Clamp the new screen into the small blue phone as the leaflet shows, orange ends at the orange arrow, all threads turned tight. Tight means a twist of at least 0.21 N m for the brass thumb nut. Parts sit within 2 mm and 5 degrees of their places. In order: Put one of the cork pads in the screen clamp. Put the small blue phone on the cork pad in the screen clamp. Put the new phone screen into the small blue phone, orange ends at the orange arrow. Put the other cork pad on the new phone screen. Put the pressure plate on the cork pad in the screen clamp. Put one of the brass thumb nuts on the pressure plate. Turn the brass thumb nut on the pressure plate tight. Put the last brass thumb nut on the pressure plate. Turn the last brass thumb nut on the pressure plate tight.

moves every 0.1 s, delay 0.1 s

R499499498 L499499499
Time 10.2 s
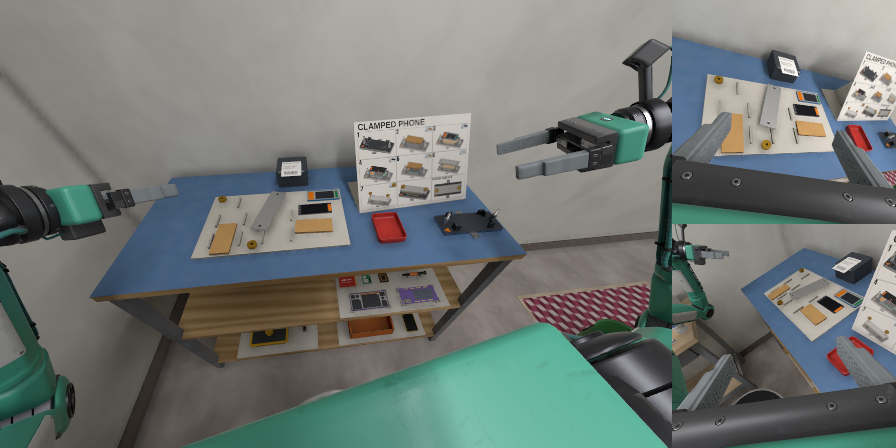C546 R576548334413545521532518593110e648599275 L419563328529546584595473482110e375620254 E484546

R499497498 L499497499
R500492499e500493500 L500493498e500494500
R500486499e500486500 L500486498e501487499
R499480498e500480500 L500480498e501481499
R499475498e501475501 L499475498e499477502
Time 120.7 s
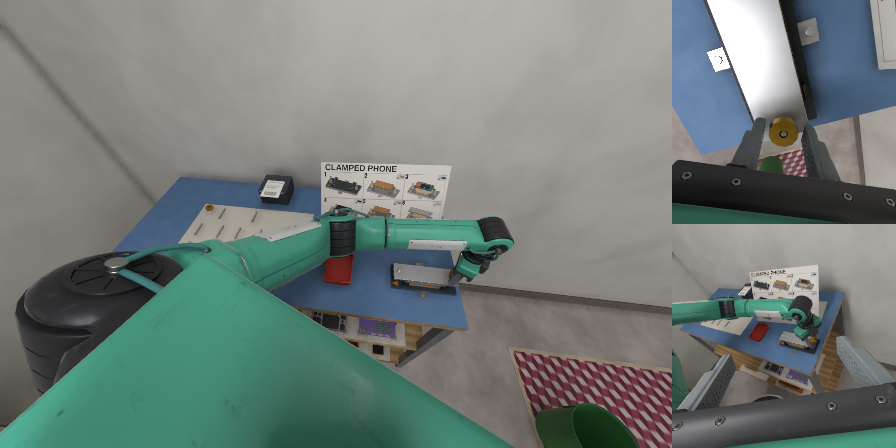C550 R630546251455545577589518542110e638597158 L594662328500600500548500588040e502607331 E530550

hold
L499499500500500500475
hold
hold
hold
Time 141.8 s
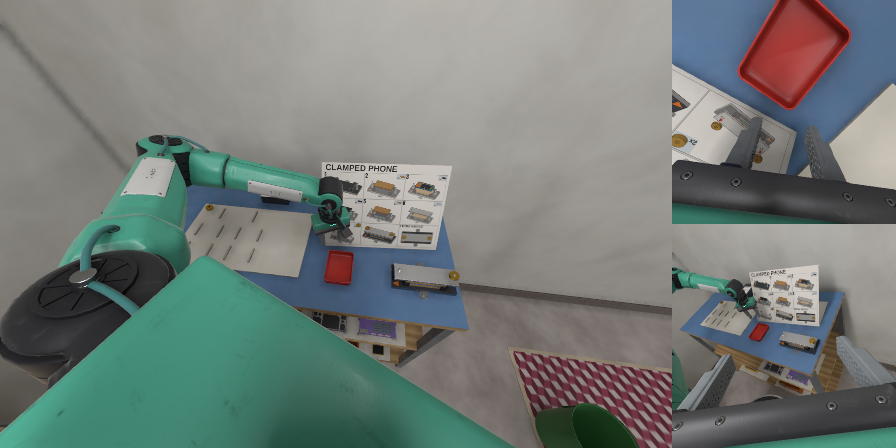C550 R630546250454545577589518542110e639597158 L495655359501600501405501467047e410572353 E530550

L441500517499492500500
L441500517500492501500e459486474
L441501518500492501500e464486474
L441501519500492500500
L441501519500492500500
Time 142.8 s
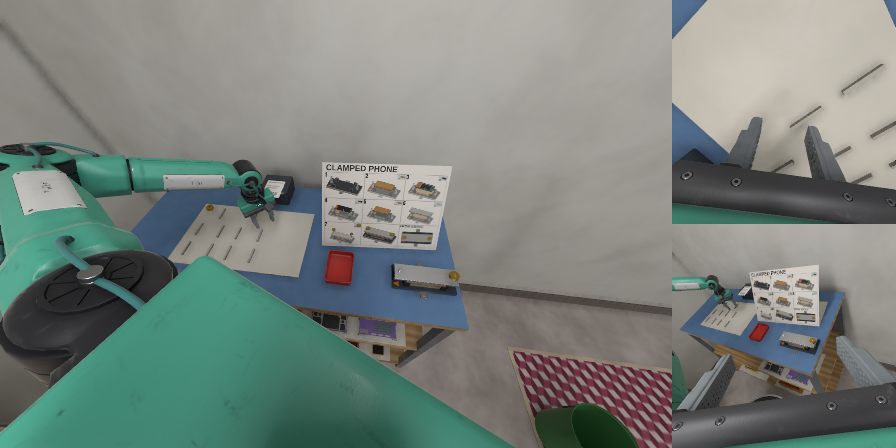C550 R630546251455545577589518542110e639597158 L435656380501600500419501442047e373560326 E530550

L444501525500492501500
L445500526500492500500
L445500526500493500500
L445501525500493500500
L446501525500493500500
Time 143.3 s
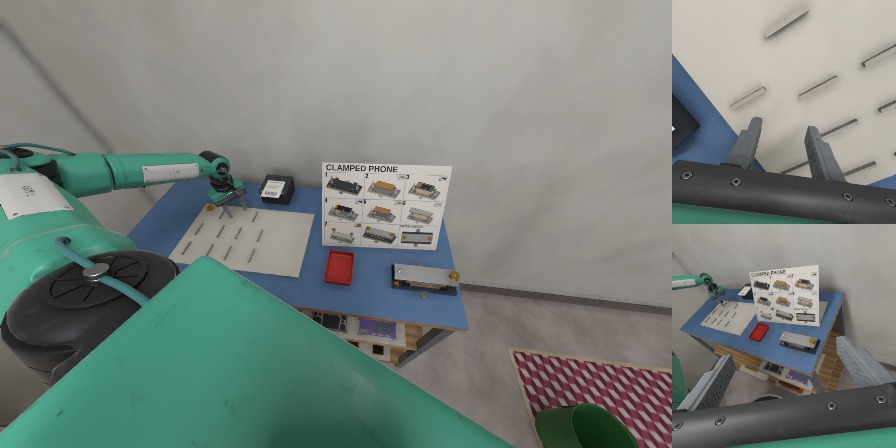C550 R630546251455545577589518542110e639597158 L406657394501600500427500431047e369559321 E530550

L450502523500493500500
L453503521500495501500
L459504519501496501500
L465504516501497500500
L470505513e509504512
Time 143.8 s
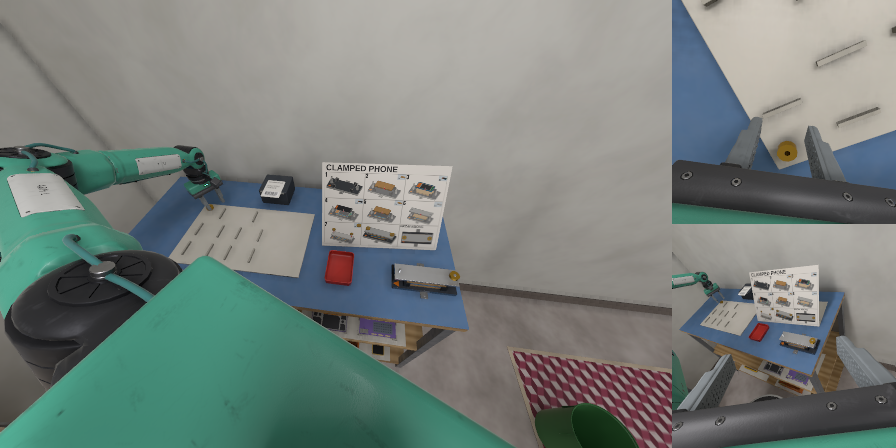C550 R630546251455545577589518542110e639597158 L381659406501600500435501424047e371561324 E530550

L475504511500499501500
L481502510
L486503506
L492502502
hold
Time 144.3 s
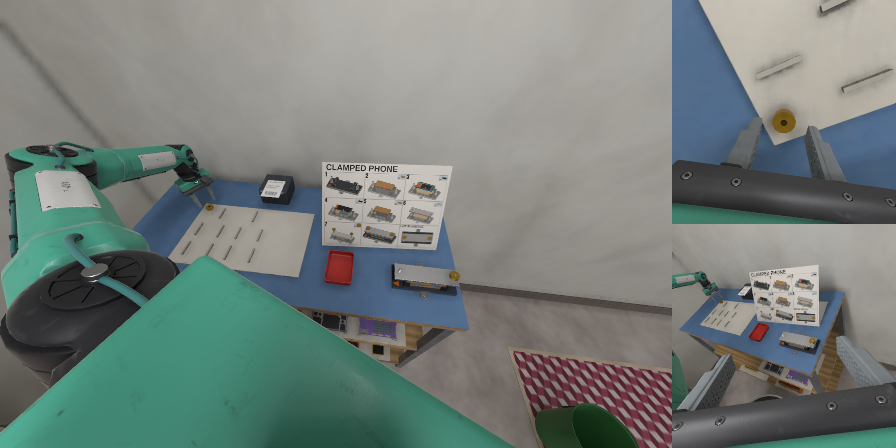C550 R630546251455545577589518542110e639597158 L370661411501600500436500423047e376563329 E530550

hold
L500498499
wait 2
L501499499
hold
L501498499
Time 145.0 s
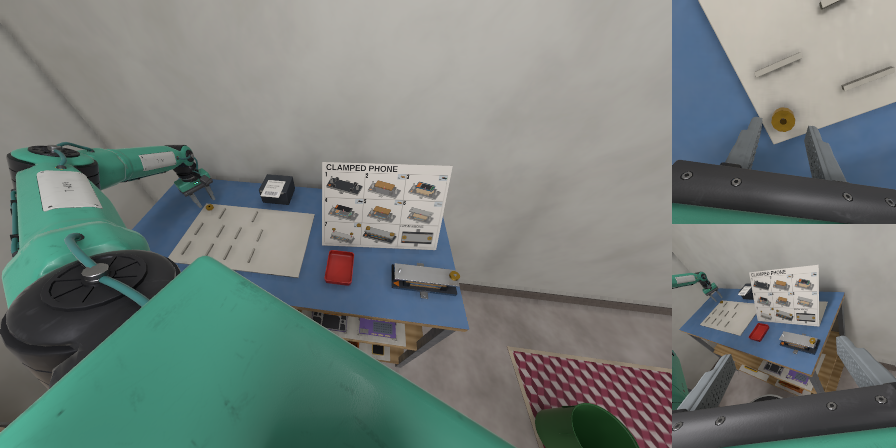C550 R630546251455545577589518542110e639597158 L370661411500600500436500423047e376563329 E530550

hold
hold
hold
L499506500
L498512500
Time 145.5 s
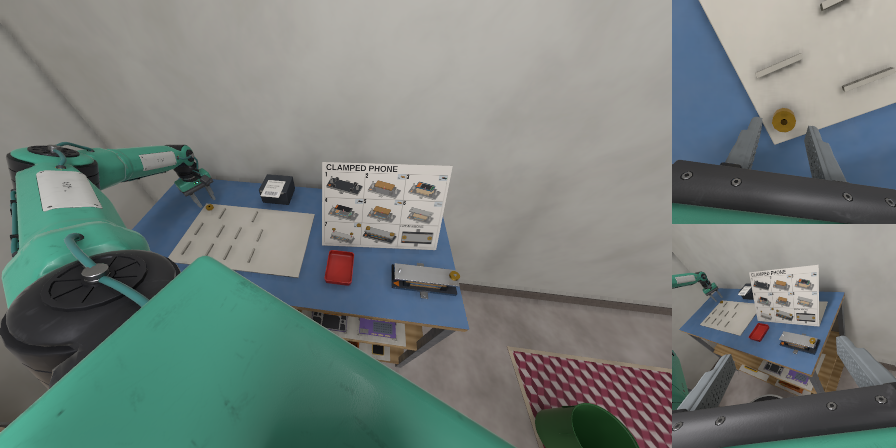C550 R630546251455545577589518542110e639597158 L370661411500600500436500423047e376563329 E530550

L498515500
L499514500
L500511500
L500507499
L500504499
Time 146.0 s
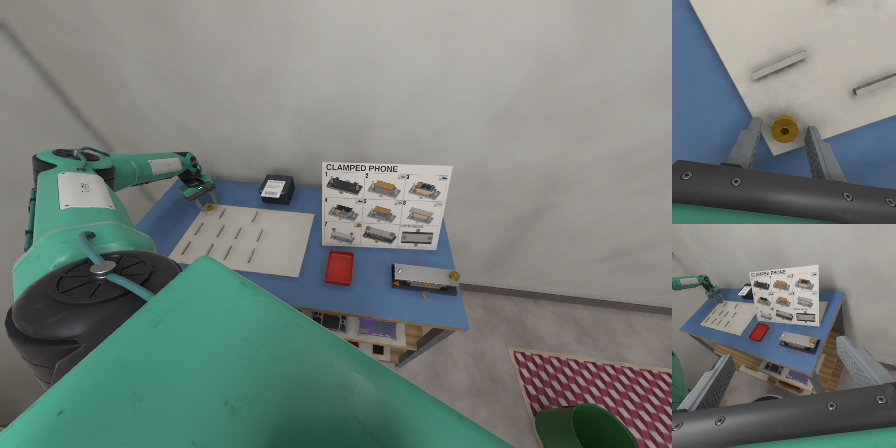C550 R630546251455545577589518542110e639597158 L369669412500600500436500423047e379567332 E530550

L501503499
hold
L500500499
L499499498500500500465
hold
